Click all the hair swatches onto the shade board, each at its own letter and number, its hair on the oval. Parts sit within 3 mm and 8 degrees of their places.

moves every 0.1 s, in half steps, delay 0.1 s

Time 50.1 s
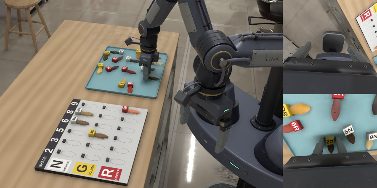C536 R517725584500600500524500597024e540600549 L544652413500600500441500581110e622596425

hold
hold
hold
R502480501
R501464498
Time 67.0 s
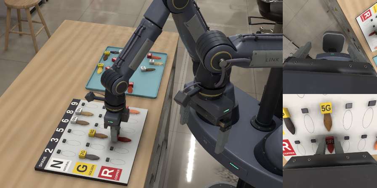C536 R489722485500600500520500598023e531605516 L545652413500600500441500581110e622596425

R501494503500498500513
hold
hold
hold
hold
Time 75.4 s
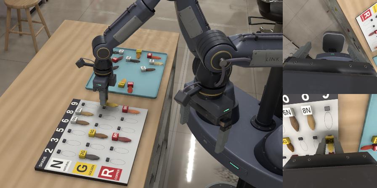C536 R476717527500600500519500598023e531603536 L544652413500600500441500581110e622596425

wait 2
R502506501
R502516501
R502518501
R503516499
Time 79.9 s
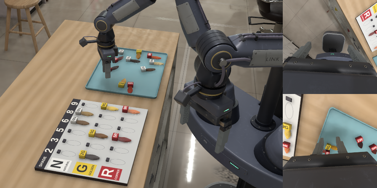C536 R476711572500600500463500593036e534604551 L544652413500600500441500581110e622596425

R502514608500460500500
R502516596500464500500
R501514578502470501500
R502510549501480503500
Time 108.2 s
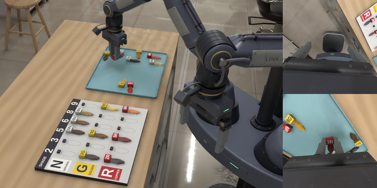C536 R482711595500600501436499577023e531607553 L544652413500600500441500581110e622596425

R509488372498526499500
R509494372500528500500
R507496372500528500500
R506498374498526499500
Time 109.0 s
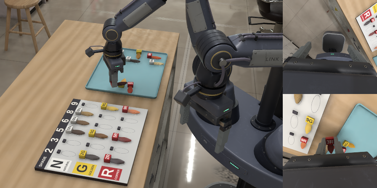C536 R484709540500600501470499595023e542599543 L544652413500600500441500581110e622596425

R507498372497528501500
R506498374499526502500
R506500374500526500500
R507500372498528499500e486506428
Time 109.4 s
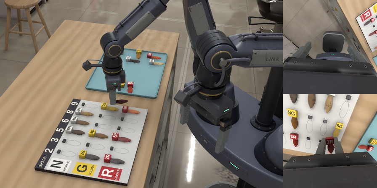C536 R485709513500600501489499599023e540599533 L545652413500600500441500581110e622596425

R507500372498528499500e488508422
R506502374497526501500e489512418
R506508382499526502500e489516420
R506516399500522500500e489520427
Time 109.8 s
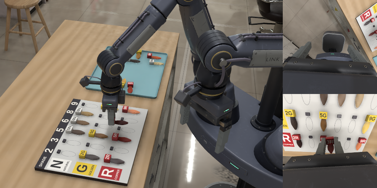C536 R486710486500600501509499600023e537601516 L545652413500600500441500581110e622596425

R506522418498518499500
R503524446498512499500
R503524467
R503520486499502502500
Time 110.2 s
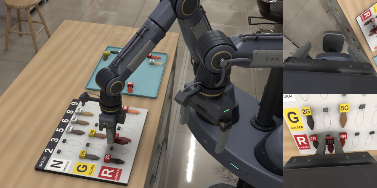C536 R486716472501600501518499598023e535605505 L545652413500600500441500581110e622596425

R501512496499502502500
R501504503
hold
hold
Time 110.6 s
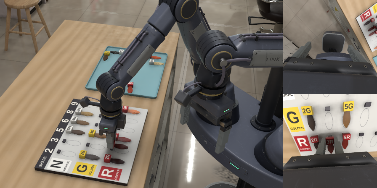C536 R486717472500600500519500598023e535606504 L545652413500600500441500581110e622596425

hold
hold
hold
R501500503
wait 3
R502506501
R501514503
R501518503
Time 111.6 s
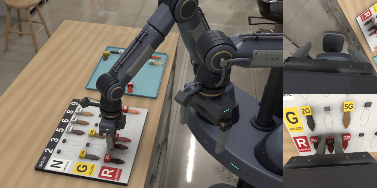C536 R486719472500600500519500598023e534606504 L545652413500600500441500581110e622596425

R502518501
R502518501
R502518501
R501522503
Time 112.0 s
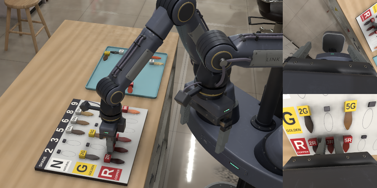C536 R486722472500600500519500598023e533608503 L545652413500600500441500581110e622596425

R501528503
R501530503
hold
hold
R502512501
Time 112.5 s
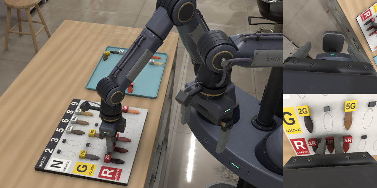C536 R486722472500600500519500598023e532608502 L545652413500600500441500581110e622596425

R502498501
R502496501
hold
hold
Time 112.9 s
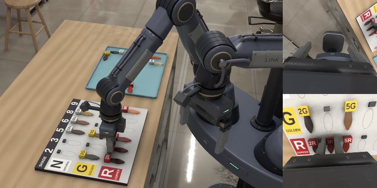C536 R486722472500600500519500598023e533608503 L544652413500600500441500581110e622596425

hold
R502494501500500500513
hold
hold
hold
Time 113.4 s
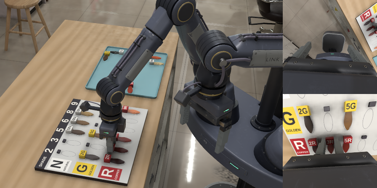C536 R486722472500600500519500598024e533607503 L544652413500600500441500581110e622596425

hold
hold
hold
hold
R502488501
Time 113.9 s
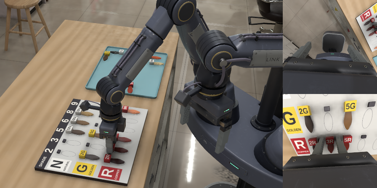C536 R486721472500600500519500598036e533607503 L545652413500600500441500581110e622596425

R501476503
R503470511
R504472525
R505472548
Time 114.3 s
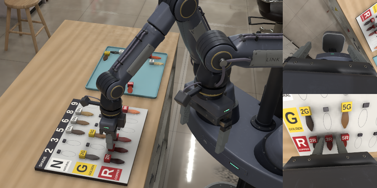C536 R487716475500600500519500598036e535605507 L545652413500600500441500581110e622596425

R505474573
R507478599
R509482617
R510488628
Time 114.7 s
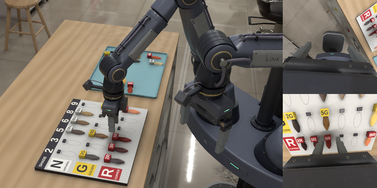C536 R488711494500600500519500598036e539600521 L545652413500600500441500581110e622596425

R509492630
R509496630
R511498632
R511498630
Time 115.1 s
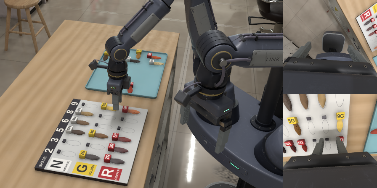C536 R490711522500600500519500598036e544597538 L545652413500600500441500581110e622596425

R511498632
R511500630
R510500628502498501500
R509498632
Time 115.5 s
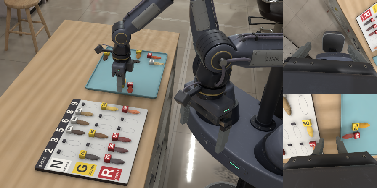C536 R492711550500600500518500598036e548597547 L544652413500600500441500581110e622596425

R511498632
R510498628
R511500632
R511502630
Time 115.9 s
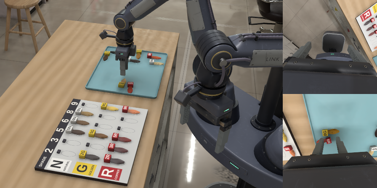C536 R494711578500600500518500598036e544599549 L544652413500600500441500581110e622596425

R511504630
R511510626
R510514621500498500500
R511516607
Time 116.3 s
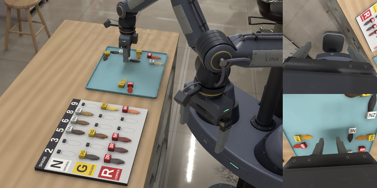C536 R495713605500600500518500598036e531607553 L544652413500600500441500581110e622596425

R509514585
R507510555
R504506531
R503502516
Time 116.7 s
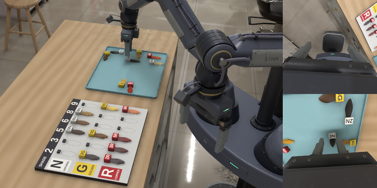C536 R496716618500600499517500598036e525613560 L544652413500600500441500581110e622596425

hold
hold
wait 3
R503498497
hold
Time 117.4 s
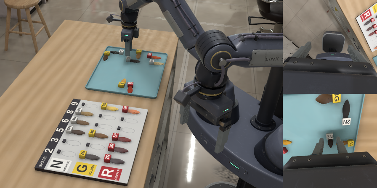C536 R496716619500600500517500598036e524614560 L544652413500600500441500581110e622596425

hold
hold
R504512501500502500500
R504528501
R502534501500502500500
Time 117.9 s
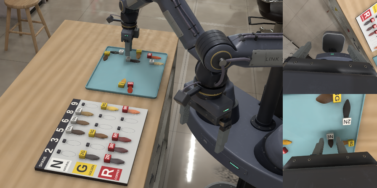C536 R497718619500600500518500598036e523615561 L544652413500600500441500581110e622596425

R503530499500502500500
R503522499
R503514499
R502504501
